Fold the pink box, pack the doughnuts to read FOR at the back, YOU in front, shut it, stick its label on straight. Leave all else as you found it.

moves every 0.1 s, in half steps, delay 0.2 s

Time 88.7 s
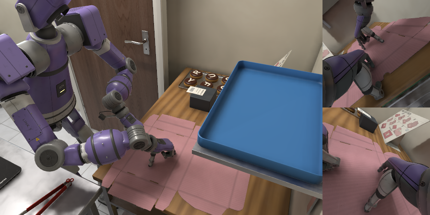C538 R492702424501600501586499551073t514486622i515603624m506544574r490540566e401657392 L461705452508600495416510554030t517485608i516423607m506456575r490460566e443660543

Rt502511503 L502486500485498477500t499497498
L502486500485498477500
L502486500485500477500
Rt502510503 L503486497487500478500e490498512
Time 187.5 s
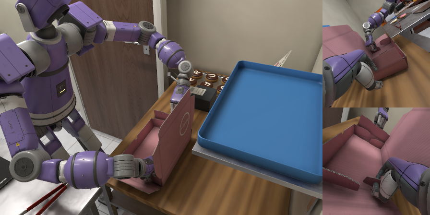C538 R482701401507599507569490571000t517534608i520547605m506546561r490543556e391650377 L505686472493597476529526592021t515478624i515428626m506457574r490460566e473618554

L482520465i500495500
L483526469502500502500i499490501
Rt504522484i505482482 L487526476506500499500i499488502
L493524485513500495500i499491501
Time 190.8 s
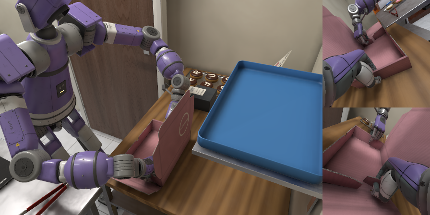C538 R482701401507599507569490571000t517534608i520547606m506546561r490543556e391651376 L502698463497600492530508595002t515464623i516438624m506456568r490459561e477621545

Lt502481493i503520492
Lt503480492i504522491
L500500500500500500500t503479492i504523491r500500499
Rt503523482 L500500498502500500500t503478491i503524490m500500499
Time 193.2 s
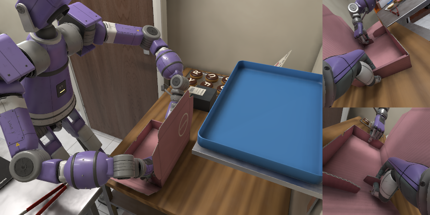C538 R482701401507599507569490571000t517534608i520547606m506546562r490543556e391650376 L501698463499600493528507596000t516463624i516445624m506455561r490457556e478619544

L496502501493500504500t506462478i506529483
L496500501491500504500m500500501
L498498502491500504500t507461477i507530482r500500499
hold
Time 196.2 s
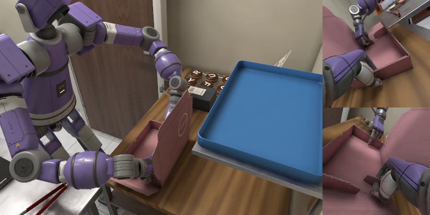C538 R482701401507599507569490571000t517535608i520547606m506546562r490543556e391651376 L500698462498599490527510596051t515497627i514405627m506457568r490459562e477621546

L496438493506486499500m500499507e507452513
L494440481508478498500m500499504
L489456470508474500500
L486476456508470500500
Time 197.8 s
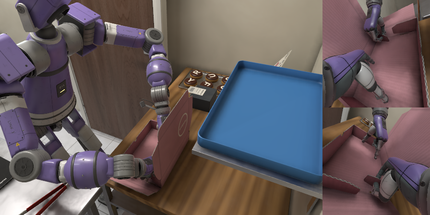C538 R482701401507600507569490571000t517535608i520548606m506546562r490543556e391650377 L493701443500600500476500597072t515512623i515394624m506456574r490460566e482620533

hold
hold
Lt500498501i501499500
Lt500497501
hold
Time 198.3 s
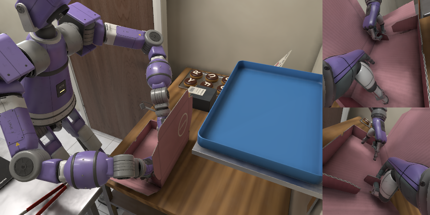C538 R482701401507600507569490571000t517535608i520548606m506546562r490543556e391650377 L493702442500600500476501597073t515514622i515395624m506456574r490460566e482621532

R494504499t501514491i502490494
R484502493t501500500i500499500 Lt500496501
R479500488t500499500i500501500
R483500487t501498500
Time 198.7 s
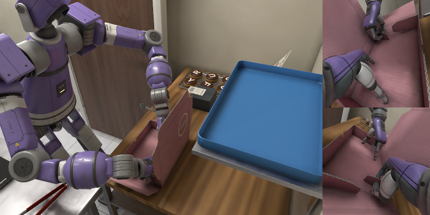C538 R481701400507600507569490571000t517535608i520548607m506546562r490543556e390650376 L493702442500600500476500597073t515514622i515395624m506456574r490460566e482621532

R488494492t501498499i500502500 Li501498499
R493480497t501497499i500502500
R494468501t500494499i498511500m500499504r500499504 Lt500496502
R488460503t500491501i498516501m500498507r500499505
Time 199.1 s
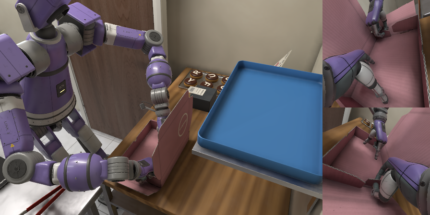C538 R477699398507599507569490571001t518532607i520550607m506545562r490543556e386650374 L493702442500600499476501597072t515513622i515396624m506456574r490460566e482621533

R482456500t499489500i498518500m500498507r500499505
R477456499t498486503i498517500m500500506r500499505 Li501496499
R484466499t498491501i498512500m500500505r500499505 Lt500494501
R492484502t499497499
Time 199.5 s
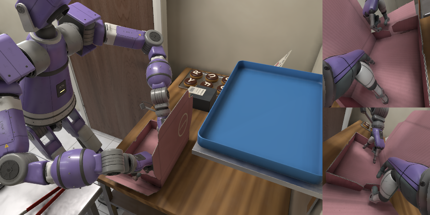C538 R474690399507599507570490571024t517518608i517571608m506543570r490541562e383647370 L493702442500600500476501597072t515513623i515396624m506456574r490460566e482621533

Rt500502498 Lt501494501i501497499
hold
Rt500501499
Lt500495502
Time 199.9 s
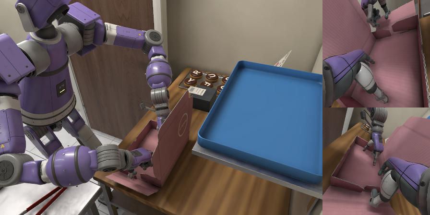C538 R473688399507599507569490571029t516517607i516577608m506543574r490540566e382647370 L493702443500600500476500597072t515512623i516393623m506456574r490460566e482621533

hold
hold
L498514502500500500500i500499500
Rt501498504i499503505
Rt503491512i498512514
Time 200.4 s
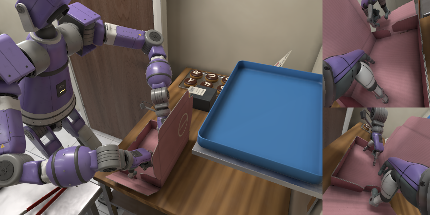C538 R473688399507599507569490571029t516517607i516577608m506543574r490540566e382647370 L493702442500600500476500597073t515513623i515394624m506456574r490460566e482621533

Rt500482516i499522515
Rt498476511i501522508
Rt499482504 Lt501494502
Rt499490500i501505500
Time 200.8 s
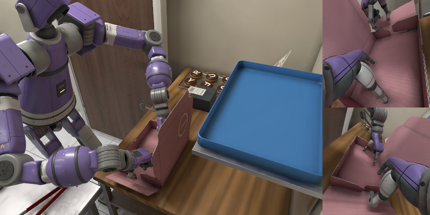C538 R473688399507599507569490571053t517502622i514597624m506543574r490540566e382647370 L493702442500600500476500597073t515513623i515394623m506456574r490460566e482621533

hold
hold
Li501500500
hold
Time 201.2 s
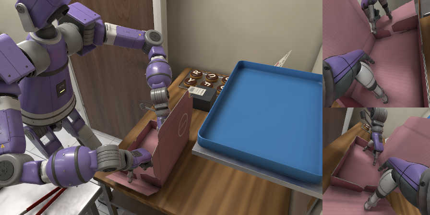C538 R473688399507599507569490571071t515488623i515606624m506543574r490540566e382647370 L493702442500600500476500597072t515512623i515394623m506456574r490460566e482621533

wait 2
R484488483t500506501i500499500 Li501501500
R468476468502500500500t500511501i500493501 Li501502500
R459468460503500497500t500515501i500489502 Lt501493502i501503501
R459472462t500513500i500486501 Li501504502
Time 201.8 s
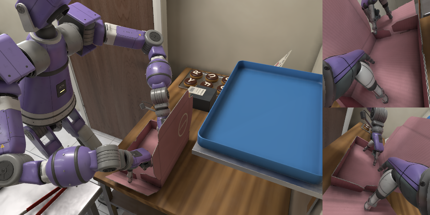C538 R471686397507599507570490571067t516492624i515604624m506543574r490540566e379645367 L493702442500600500476500597073t515513623i516394623m506456574r490460566e482621532

R461474459502498498500t499512500i499487500 Li501506502
R462478455502498500500t499513500i499489500 Li500508502
R467486452502496500500t500514500i500489500 Li500509502
R470494447502494500500t500510500i500488500 Li500510503
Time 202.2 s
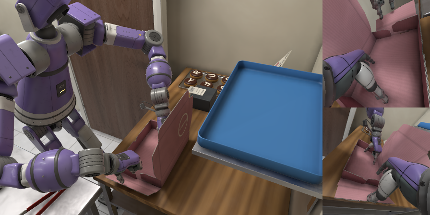C538 R462680389509599509569487572041t515509624i515587625m506543574r490540566e369641363 L493702442500600500476500597073t515513623i516395623m506456574r490460566e482621533

R473500442500492500500t500502500i500490500 Lt501492502i501511503
R477504442500492502500t500501500 Li501512503
R479512443500492502500t501502499i501496499 Lt501491502i501513503
R481522451502492500500t501514497i502486497m500500498r500500498 Lt501491503
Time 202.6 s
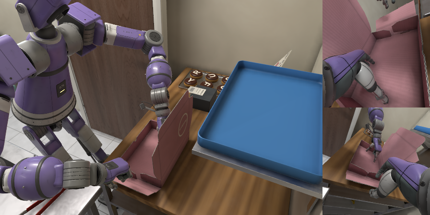C538 R455679378509599510565486574024t515519625i515574626m506543574r490540566e365638361 L493702442500600499476501597073t515514622i515396624m506456574r490460566e482621533

R489534468502492498500t500501500i500498500m500500501r500500501 Lt501490503
R499542484503492497500t500507499i500494499m500500499r500500499
R503548495505492497500t499494501i499507501m500500501r500500501 Lt501489503
R505544503505494497500
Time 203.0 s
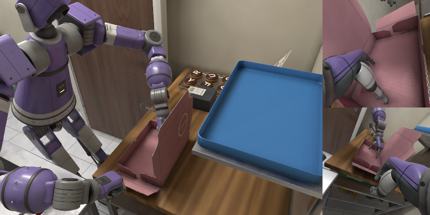C538 R452684369510599512561484578014t515526623i516566625m506543573r490540566e366639361 L493702442501600499476501597072t515514622i515397624m506456574r490460566e481621533

R512530520
R522510536e511508504 Lt501489503
R524498546500500500500e509506502
R524496544503500497500e510508506 Lt501488503
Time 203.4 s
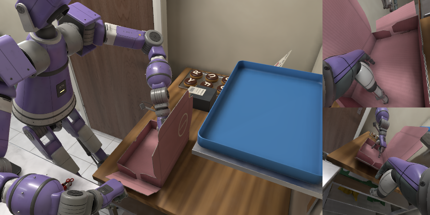C538 R454691372511598516558481579021t515522624i515571625m507543574r490540566e369642364 L493702442501600499476501597072t515513623i515397624m506456574r490460566e482621533

R523488542507500494500
R524480544509500494500i500501500 L499516504
R523478548507500494500
R525482548i500501501
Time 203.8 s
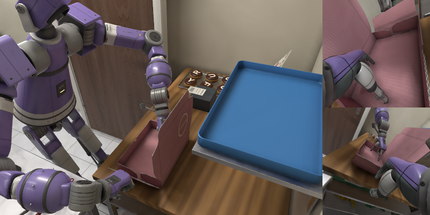C538 R459688382514597519557476579021t515521624i515572625m507543574r490540566e370644365 L493702442501600499476501597072t515513623i515397624m506456574r490460566e482621533

R525488548
R525494548 Lt501488504
R524502546
R524510546
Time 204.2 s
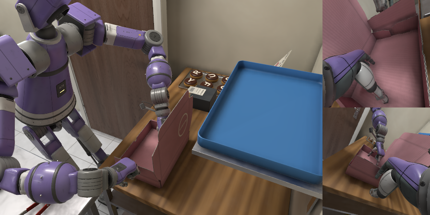C538 R464685392515597521557474578022t515521624i515572626m507543574r490540566e373646367 L493702442501600499476501597072t515513623i515397624m506456574r490460566e482621533

R521516540i499502500 Lt501487504
R518522537i499507500
R515526532498500502500i499510501
R511526522495500505500i499509501
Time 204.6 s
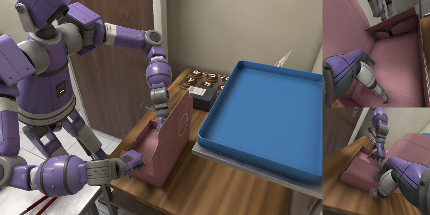C538 R468688400516597521557474578019t515521624i515568625m507543574r490540566e377649370 L493702442501600499476501597071t515512623i515397624m506456574r490460566e482621533

R509520512490500508500
R506516507484500512500
R505512503480500512500t500501500i500499500
R503512503482500512500t501507499i501492499m500500499r500500499
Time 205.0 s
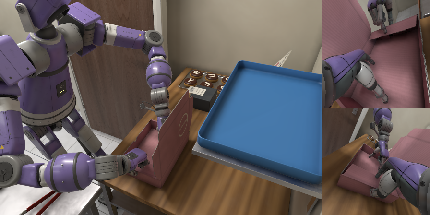C538 R470692404510599514558483580024t515521624i514576626m507543574r490540566e381649371 L493702442501600499476501597071t515512623i515397624m506456574r490460566e482621533

R502508502488500509500t501512498i502486497m500500497r500500497
R502504500t501515497i502483497
Rt501512498i501490498m500500497r500500497
Rt501508499i500497500m500500497r500500497
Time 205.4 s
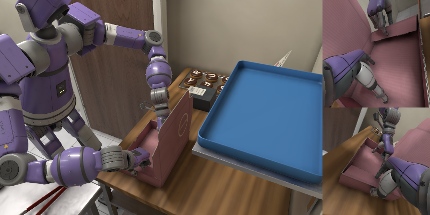C538 R470693403504600505559494581017t515524624i516568624m507543572r490540564e384648371 L493702442501600499476501597071t515512623i515397624m506456574r490460566e482621533

Rt501505499i500502500m500500497r500500497
Rt501503500i500504501m500500497r500500497
Rt501502500i500505501m500501498r500501498
Rt500501500i499504501m500501500r500501500
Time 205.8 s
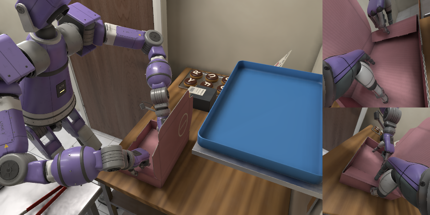C538 R470693403504600505559494581015t515525624i516566624m507543568r490540560e384648371 L493702442501600499476501597071t515512623i515397624m506456574r490460566e482621533

R504504501498500502500t501507498i500496499m500500502r500500502
R507510503490500508500t502521494i502482495
R511514504481500514500t502518495i502485496 Lt501488503
R509516504477500517500t502519495i502487497m500500499r500501500
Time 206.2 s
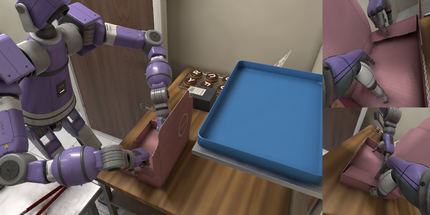C538 R470693403503600504559495581016t515525624i515568625m507544568r490541560e385648371 L493702442501600499476501597071t515512623i515397624m506456574r490460566e482621533

R509516504481500514500t501520494i501493498
R504518501488500509500t501522494i501494498r500500499
R502516500498500502500t500522493i500494498
R499516496511500494500t501522493
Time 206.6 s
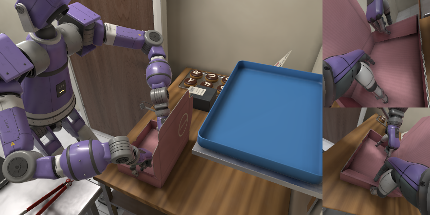C538 R470695402492599488558514580007t516528623i517557622m507543567r490542560e391646372 L493702442501600499476501597071t515513623i515397624m506456574r490460566e482621533

R499514496518500488500i501494498
R499514496521500485500t502524492i501490497m500501499r500501499
R500516498519500486500i502489496
R502516498516500488500t503524491i502487495
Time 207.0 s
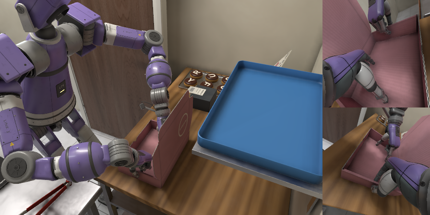C538 R470696402497600495559505581003t515532622i517556622m507544567r490541560e387647372 L493702442501600499476501597071t515512623i515397624m506456574r490460566e482621533

R502516500511500494500t503523492i503484493
Rt503524491i503483492m500500499 Lt502488503
Ri503482492r500500499
Rt503525490i502481491
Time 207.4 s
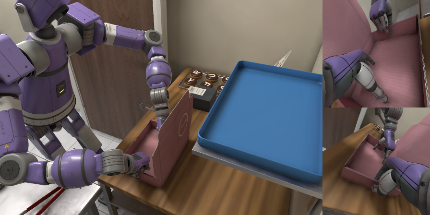C538 R470696401504600505559494580002t515534622i517557622m507544566r490542559e384648371 L493702442501600499476501597070t515512623i515397624m506456574r490460566e482621533

Rt503526489i502480490
Rt502527489i500479490
Rt502528488i501478489m500500499
Rt504529487r499500499
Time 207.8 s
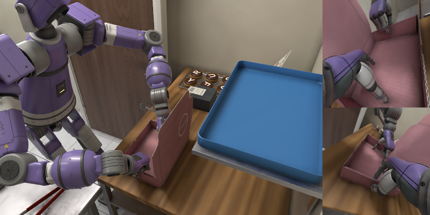C538 R470696401504600505559494580002t516534622i517556622m507544565r490542558e384648371 L493702442501600499476501597071t515512623i515397624m506456574r490460566e482621533

Rt504530486i504477488
Rt504531485i504476487
hold
Rt505533485i505474486m500500499r500501499
Rt505533484i504473485 Lt503488503i502511503
Rt505534483i505472484m500501499
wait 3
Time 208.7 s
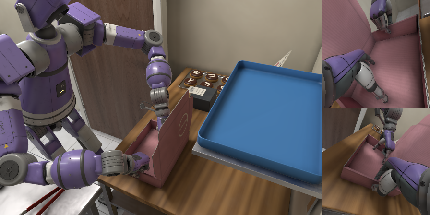C538 R470696401504600505559494581002t515534622i517556622m507545563r489543556e384648371 L493702442501600499476501597070t515512623i516397625m506456574r490460566e482621533

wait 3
Lt502489503
Lt502490503
Lt502490502
Lt502491502
Li501511502
hold
Lt502491502
